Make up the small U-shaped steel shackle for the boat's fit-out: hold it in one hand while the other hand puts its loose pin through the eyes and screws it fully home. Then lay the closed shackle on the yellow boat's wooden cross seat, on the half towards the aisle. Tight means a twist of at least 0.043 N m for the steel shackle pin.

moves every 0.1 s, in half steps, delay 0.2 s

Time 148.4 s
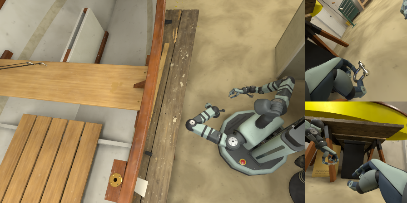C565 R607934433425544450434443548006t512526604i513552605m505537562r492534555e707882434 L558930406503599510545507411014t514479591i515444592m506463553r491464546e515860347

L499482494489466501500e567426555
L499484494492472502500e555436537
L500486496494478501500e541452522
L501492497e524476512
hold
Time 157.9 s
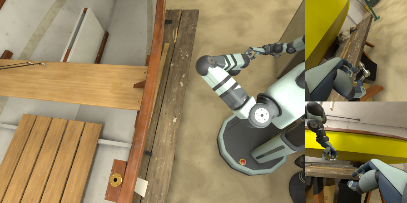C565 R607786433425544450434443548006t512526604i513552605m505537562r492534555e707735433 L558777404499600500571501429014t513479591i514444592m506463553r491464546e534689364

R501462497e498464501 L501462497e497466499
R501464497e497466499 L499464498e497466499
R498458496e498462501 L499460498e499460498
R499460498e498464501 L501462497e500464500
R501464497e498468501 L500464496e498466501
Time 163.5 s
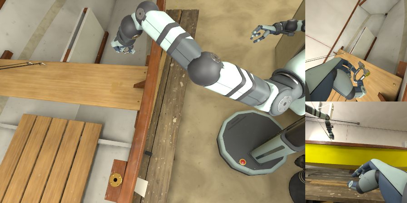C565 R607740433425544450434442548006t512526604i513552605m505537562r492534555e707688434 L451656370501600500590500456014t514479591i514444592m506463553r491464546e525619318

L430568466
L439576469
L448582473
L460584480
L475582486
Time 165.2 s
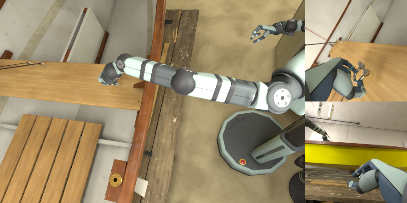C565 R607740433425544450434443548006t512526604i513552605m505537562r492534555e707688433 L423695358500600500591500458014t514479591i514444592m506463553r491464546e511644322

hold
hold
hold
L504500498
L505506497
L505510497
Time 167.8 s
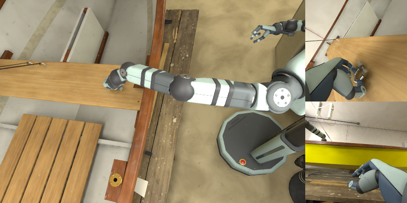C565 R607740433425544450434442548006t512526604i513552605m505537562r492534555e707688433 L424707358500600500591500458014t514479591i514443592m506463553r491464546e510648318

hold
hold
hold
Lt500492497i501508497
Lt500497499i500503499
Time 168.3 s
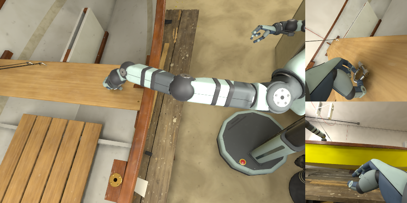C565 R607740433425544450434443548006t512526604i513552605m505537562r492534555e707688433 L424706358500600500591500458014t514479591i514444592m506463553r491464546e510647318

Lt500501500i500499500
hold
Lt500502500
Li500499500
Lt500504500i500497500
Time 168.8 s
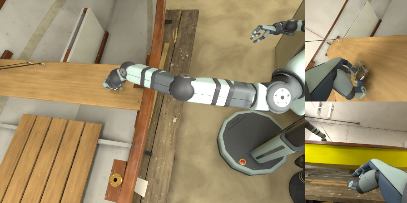C565 R607740433425544450434443548006t512526604i513552605m505537562r492534555e707688433 L424706358500600500591500458016t514480591i514442592m506463553r491464546e510647318

Lt499506500i499492500m500501503r500501503
Lt498509500i499490500m500500505r500501504
Lm500500506r500501504
Lt499504500m500500505r500501505
Lt501501500m500500505r500501505
hold
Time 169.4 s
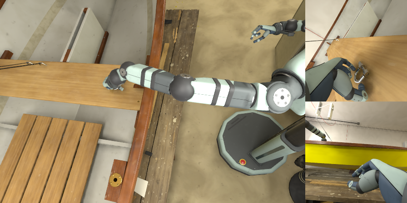C565 R607740433425544450434443548006t512526604i513552605m505537562r492534555e707688433 L424706358500600500591500458029t512489591i513433592m506463557r491465550e510647318

hold
L504472498r500500501
L504442498
L509420500
L515412499
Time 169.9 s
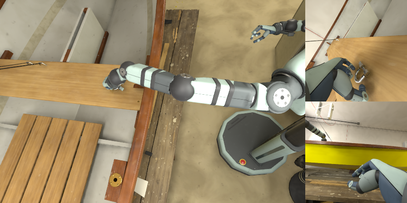C565 R607740433425544450434443548006t512526604i513552605m505537562r492534555e707688433 L424704358500600500591500458030t513490591i513431592m506463562r491466555e510647319

L526410502502500499500
L537412506
L547418504
L554422508
L557424509
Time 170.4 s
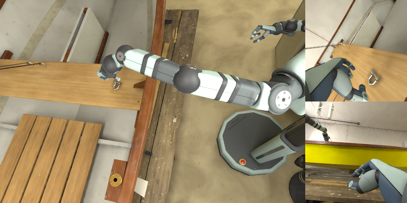C565 R607740433425544450434443548006t512526604i513552605m505537562r492534555e707688433 L428681359500600501591500458031t513490591i513431592m506463562r491466555e514635320

L557428509
L551438507
L540450504
L523470501
hold
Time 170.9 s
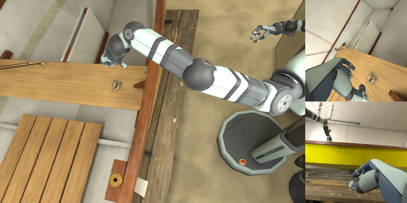C565 R607740433425544450434442548006t512526604i513552605m505537562r492534555e707688433 L442662361500600501591500458031t513490591i513431592m506463562r491466555e522622315

hold
hold
hold
L504498498
hold
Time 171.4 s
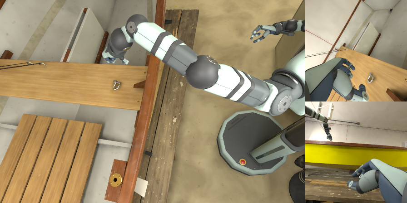C565 R607740433425544450434443548006t512526604i513552605m505537562r492534555e707688434 L445658362500600501591500458031t513490591i513431592m506463562r491466555e524620315

hold
hold
hold
hold
hold
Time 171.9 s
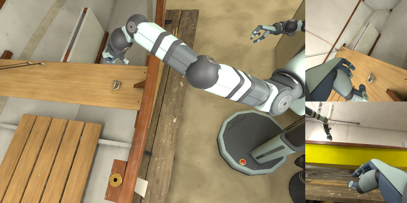C565 R607740433425544450434443548006t512526604i513552605m505537562r492534555e707688434 L445658362500600501591500458031t513490591i513431592m506463562r491466555e524620315

hold
hold
hold
hold
hold
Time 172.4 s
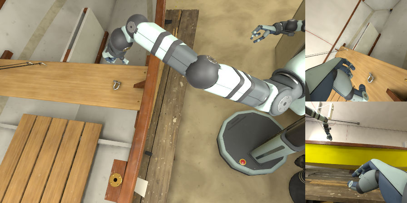C565 R607740433425544450434443548006t512526604i513552605m505537562r492534555e707688434 L445658362500600501591500458031t513490591i513431592m506463562r491466555e524620315

done
